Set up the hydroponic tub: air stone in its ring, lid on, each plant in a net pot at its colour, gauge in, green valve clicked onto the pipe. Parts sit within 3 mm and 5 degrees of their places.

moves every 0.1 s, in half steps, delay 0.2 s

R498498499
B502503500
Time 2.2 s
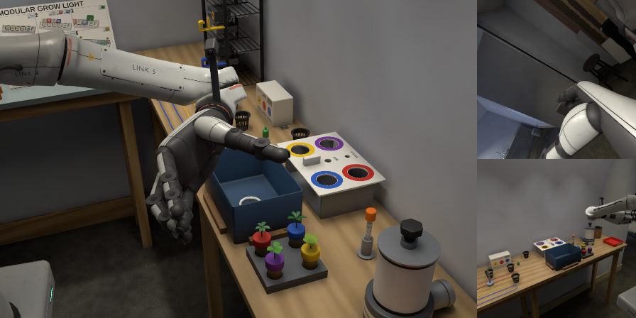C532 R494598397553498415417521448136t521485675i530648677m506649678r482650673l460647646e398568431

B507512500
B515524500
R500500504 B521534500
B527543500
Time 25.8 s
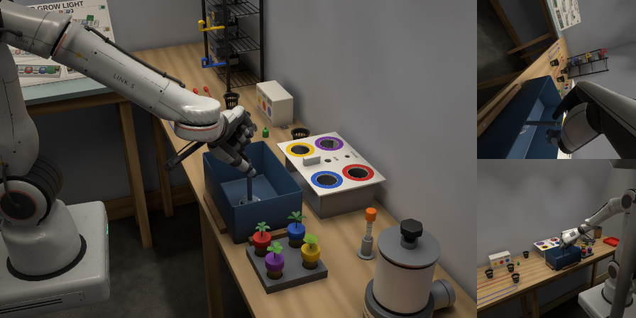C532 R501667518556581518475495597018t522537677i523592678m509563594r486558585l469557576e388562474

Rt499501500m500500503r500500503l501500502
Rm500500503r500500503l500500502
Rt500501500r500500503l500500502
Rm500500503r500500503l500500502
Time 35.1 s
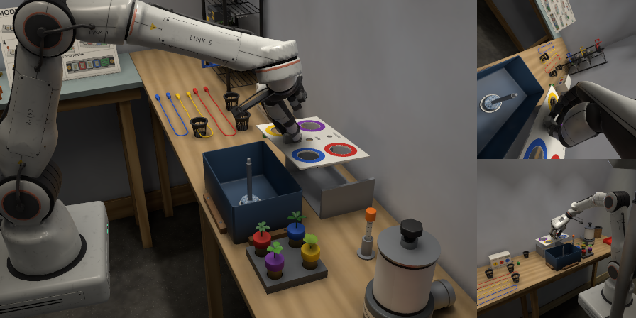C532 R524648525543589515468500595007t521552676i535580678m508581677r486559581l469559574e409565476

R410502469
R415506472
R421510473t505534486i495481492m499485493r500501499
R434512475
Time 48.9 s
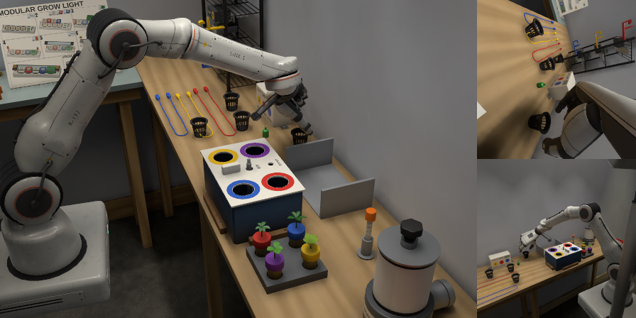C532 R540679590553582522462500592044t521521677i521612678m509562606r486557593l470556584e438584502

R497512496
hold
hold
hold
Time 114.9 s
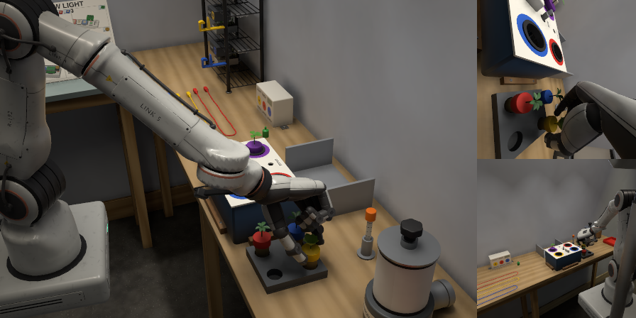C532 R532681459540587471559500581025t521535677i522600678m509562605r486557594l469556585e407564469

Rt500505500i500494500
Rt500503499i500497499
Rt500506498i500494498m500500497r500501498l501500498
Rt501508498i501492498m500499495r500500496l501501496
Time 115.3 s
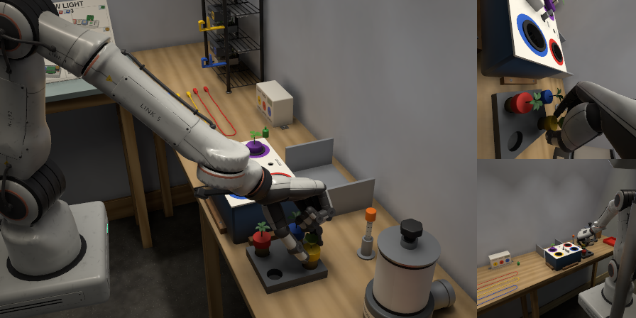C532 R532681459540587471559500581018t521539678i522596679m509562605r486557594l469556585e407564469

Rt501508498r500500496
R500490500t501508498m500500495r500500496l501501496
R500474500m500500495r500500496l501501497
R499456502r500501496l501501497
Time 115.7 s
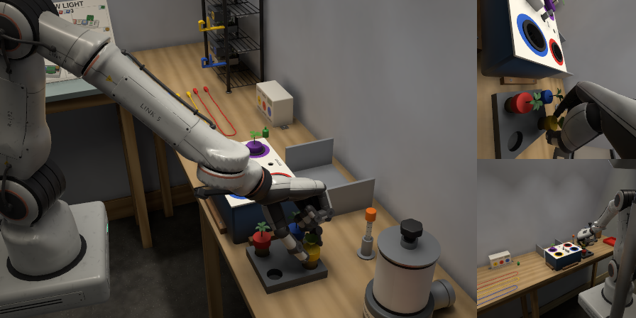C532 R532681459540587471559500581017t521540677i522595678m509561600r486557590l470557581e407564469

R496444503m500500496r500501496l500501497
R492428510500496500500m500500496r500501496l500501497
R485414519500492500500
R480404528500488500500m500501496r500501496l500501497
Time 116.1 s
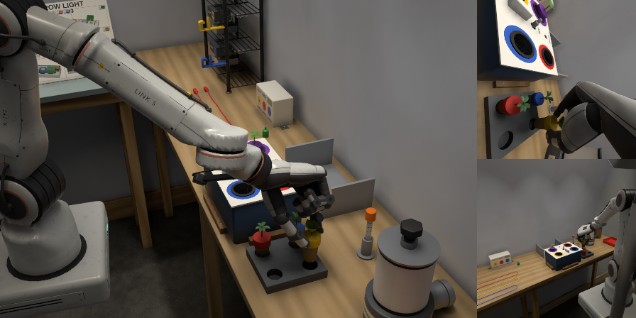C532 R531668460541586471558500581017t522540677i522595678m510561594r486558584l470558576e400563471

R477404533499486502500
R473414542501484503500
R464432553502480501500m500502498r499502498l500500498
R457456561502474501500
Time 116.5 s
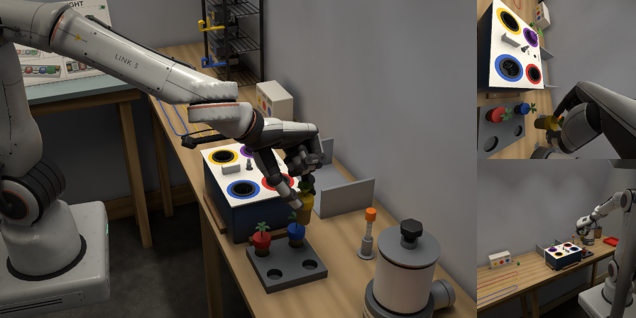C532 R527650466543586474551500586017t522540677i522595678m510562590r486559581l469559573e391562473

R451476569502468501500
R447490576502464501500
R444496581502464501500
R444500586501464503500
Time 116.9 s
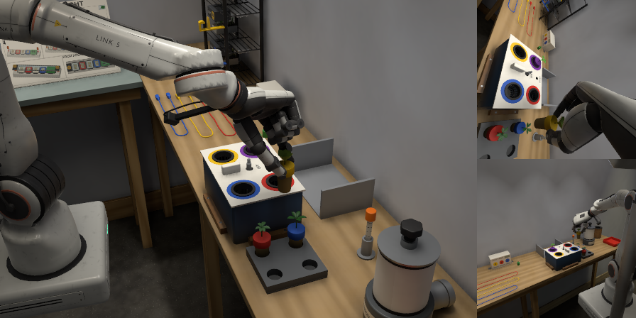C532 R518642481548586484532500595018t522540677i522595678m509564589r486560579l469559572e382562475

R443502587501462503500
R446502582504462502500
R447502576504462502500
R449504577504464502500
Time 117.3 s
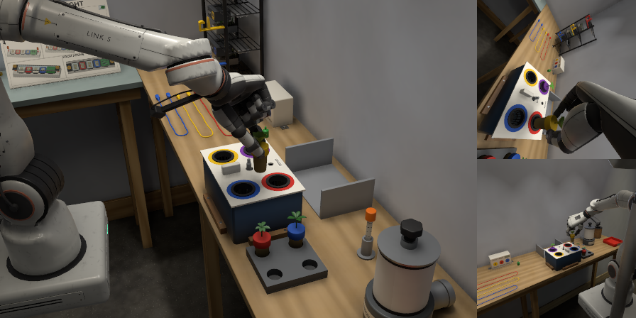C532 R505641500551586496506501600018t522540677i522595678m509564589r486560579l469559572e375563475

R446506582504466502500
R445510584504466502500
R447510580504466502500
R457510566504470502500
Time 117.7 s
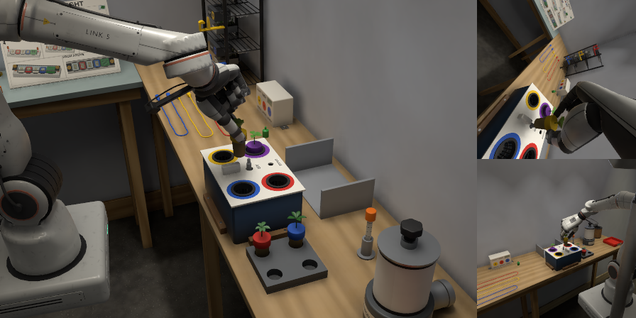C532 R494642518550586509480501598018t522540677i522595678m509564589r486560579l469559572e373563473

R470510547504478502500
R482516529502486501500
R491528513
R496526503
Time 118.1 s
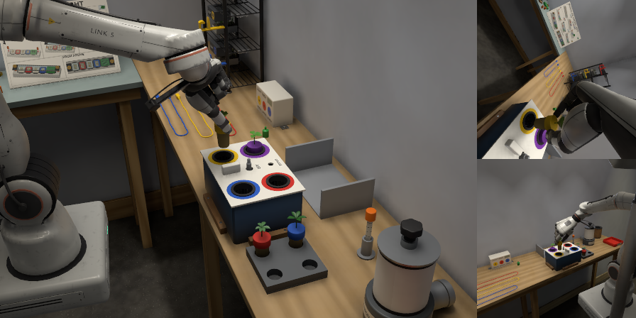C532 R485645531547586518461501592018t522540677i522595678m509564589r486560579l469559572e374563471

R498512499
R501500498502500501500
hold
hold
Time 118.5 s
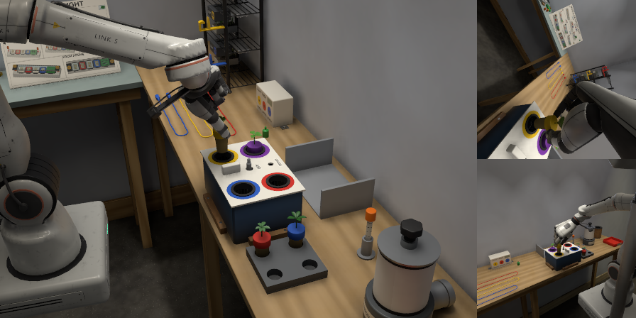C532 R485649532546586519461501592018t522540677i522595678m509564589r486560579l469559572e375563471

hold
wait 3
R499512497502500501500
R500526496504500502500
R500534496
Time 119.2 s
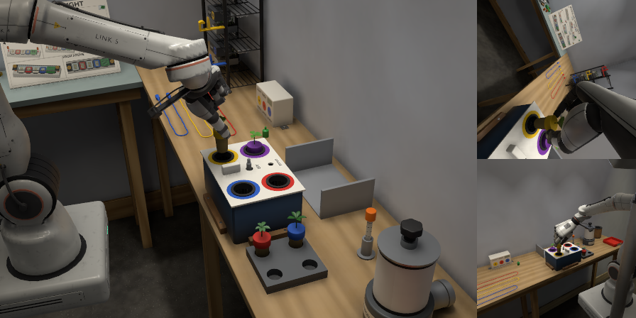C532 R485649532546587520461500592018t522540677i522595678m509564589r486560579l469559572e375563471

R501536498
R501536498
R499536497501500498500
R498534499
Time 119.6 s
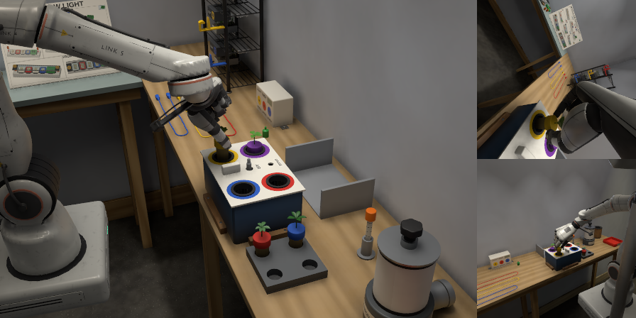C532 R485657532545587521461498592018t522540677i522595678m509564589r486560579l469559572e379563472

R498530499
R498516499
R498504499
hold
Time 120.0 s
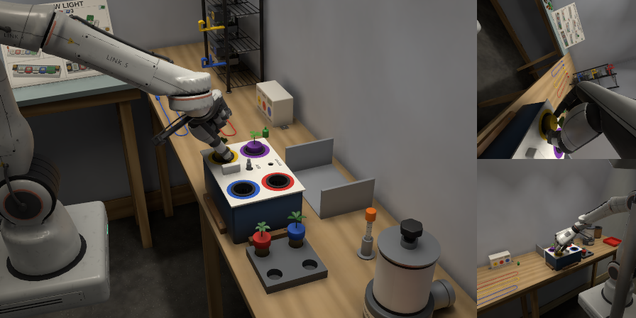C532 R485664532546586521461498592018t522540677i522595678m509564589r486560579l469559572e382562473

hold
Rt500506499i500494499r500501500
Rt500502500i500498500
Rt500499500i500501500r500499500
Rt500499500r500499500
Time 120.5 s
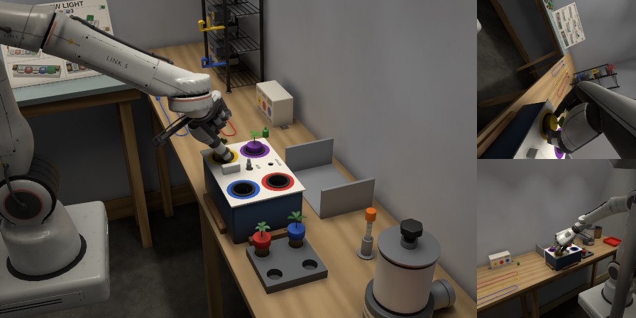C532 R485664532546586521461498592019t521540677i521595678m509564589r486561579l469559572e382562473

Rt500498500i500502500
Rt500498500i500502500
Rt500495500i500504500m500499503r500500502l500499502
Ri500503500m500499508r500499502l501496504
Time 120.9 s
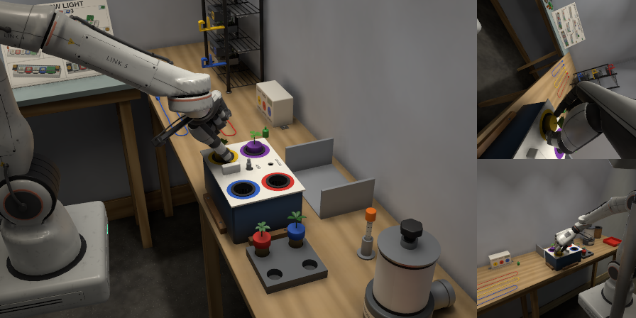C532 R485664532546586521461498592021t521538677i521597678m509564589r486560579l469559572e382562473

Rm500499508r500498508l500499506
Rm499500509r500499506l502497506
Rm499499508r500499504l501499508
Rm500500503r500500503
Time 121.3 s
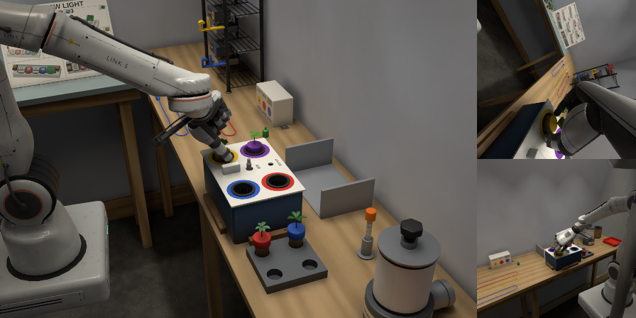C532 R485664532546586521461498592027t521534677i521601678m509563596r486558585l469557577e382562473

Rm500500503r500500503l500501504
Rm500500503r500500503l501500502
Rr500500503
R498496499t500498500i500501500m500500502r500500503
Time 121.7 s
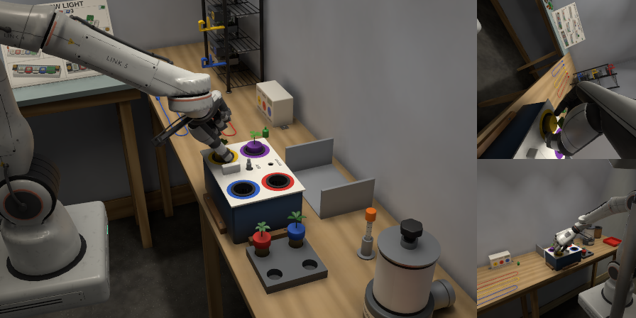C532 R485664532546586521461498592027t521533677i522601679m509562602r486558589l469556584e382562473

R498480499t500496500i500502500m500500501r500500503
R501460498r500499502
R503442495t500498500
R505434487
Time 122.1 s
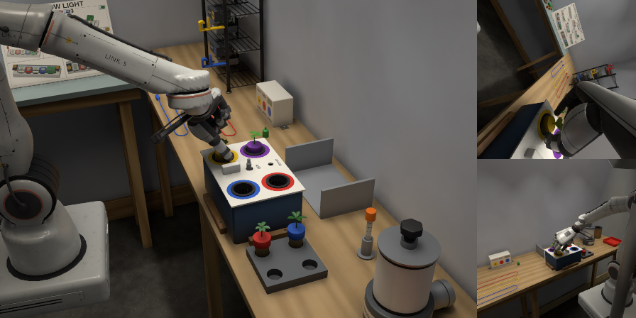C532 R485661532546586521461498592030t521531677i522602679m509562605r486558593l470555585e381562473

R511448467500498500500
R518466446500494500500
R528484424500492500500
R531496410501492498500
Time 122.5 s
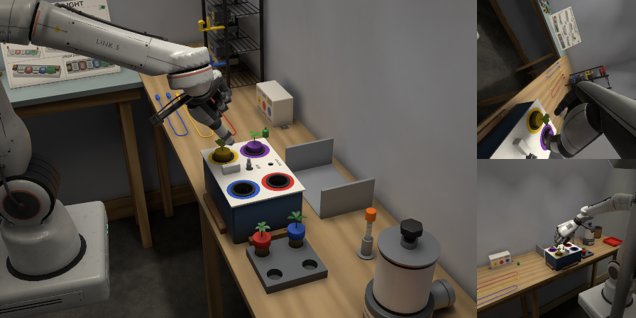C532 R487649525546586522459498591031t521530677i522603679m509562605r486557594l470555585e377563473

R533502402501492498500
R534502400498490499500
R535506398498490499500
R535510398499492497500
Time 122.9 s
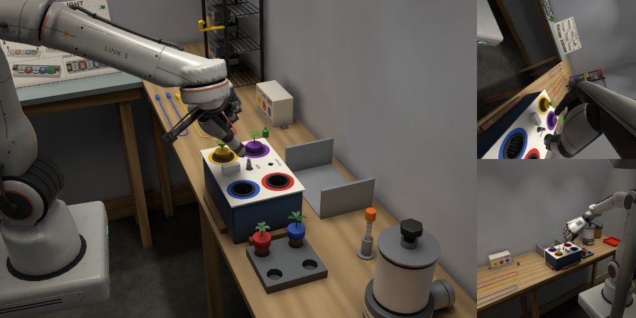C532 R493648508546585526453498588031t521530677i522603679m509562605r486557594l470555584e384562474

R534520400497492496500
R531532405496492498500
R529546413498494499500
R526554419498494499500
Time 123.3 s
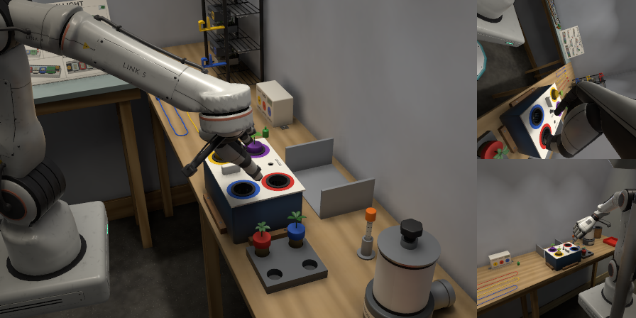C532 R501651486545584530447499585031t521530677i522603679m509562605r486557594l470555584e398563471

R520554434496494498500
R514548453
R508544477
R501538494498500499500
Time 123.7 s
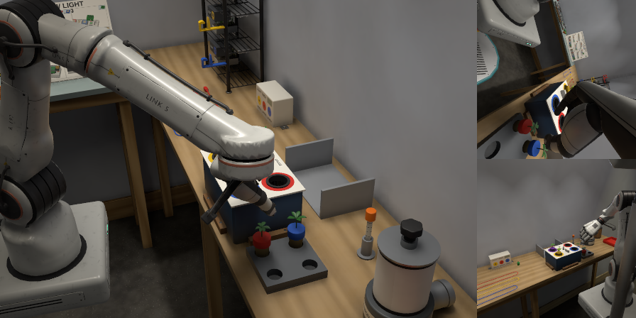C532 R506662470544584532443499582031t521530677i522603679m509562605r486557594l470555584e412566464

R497522501
hold
hold
hold
